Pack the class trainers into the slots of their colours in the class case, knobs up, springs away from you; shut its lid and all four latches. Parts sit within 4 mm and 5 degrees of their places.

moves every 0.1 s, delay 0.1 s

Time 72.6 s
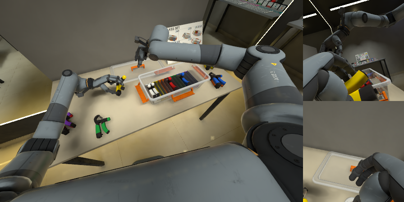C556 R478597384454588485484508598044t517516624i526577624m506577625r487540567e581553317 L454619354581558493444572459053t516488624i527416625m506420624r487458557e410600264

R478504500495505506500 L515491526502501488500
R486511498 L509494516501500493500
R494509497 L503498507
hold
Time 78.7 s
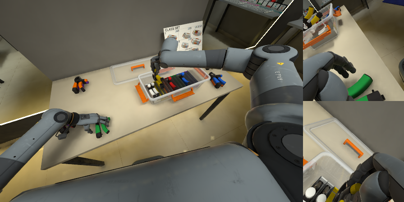C556 R510625386503600493453508588014t517531623i525561624m506563625r486543556e589554313 L423656299507599489414501449075t517498624i528407624m506405624r487460566e385589209

R503528494505500502500 L501515498t500495500i499506500m500505500
R502528494505500503500 L501507499t500495500i499506500m500505500
R501524494506499503500 Lt500495500i500502500m500505500
R502521494508498503500 Lt500501500m500505500
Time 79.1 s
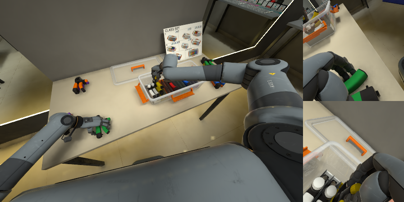C556 R511638384499600501453499588014t517531623i525561624m506563625r486543556e592562310 L424661299507599489414501449066t517495624i527412624m506411624r487460566e386591209

R501518494508496504500 Lm500505500
R501516494506495503500 Lm500505500
R501513495504496502500 Lm500505500
R501509497e502507498 Lm500505500
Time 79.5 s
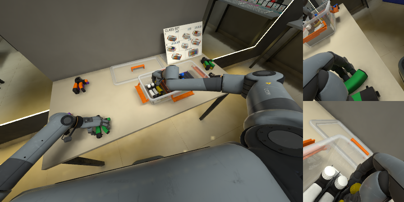C556 R511645382495599511448488584014t518531623i525561624m506562624r486543556e595570306 L424661299507599490414501449065t517496624i527411624m506417624r487460566e386591209

R499505499e500502501 L499500499m500501500
Re500499501 Lt501486500i499507500m500505499r500500499
Lt501473498i499514500m500510498r500500497
Lt502463494i499518499m500516496
